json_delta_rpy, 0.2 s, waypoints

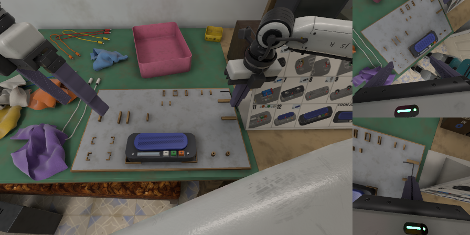R 422 -343 80, 10 -2 -99, -23 -97 -1, 2. L 444 85 227, -10 -29 -95, -71 -65 27, 128. Base. Head -21 54. Camera 138 -26 513, 55 -21 -81, -35 -94 0

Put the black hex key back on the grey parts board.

{"right": {"position": {"x": 1.8, "y": -6.3, "z": -25.0}, "rotation": {"roll": -3.0, "pitch": 0.4, "yaw": -6.0}, "grip": 0.00}, "left": {"position": {"x": -0.1, "y": -0.4, "z": 0.2}, "rotation": {"roll": 0.1, "pitch": 0.3, "yaw": 0.0}}, "head": {"pan": -0.1, "tilt": 0.0}}
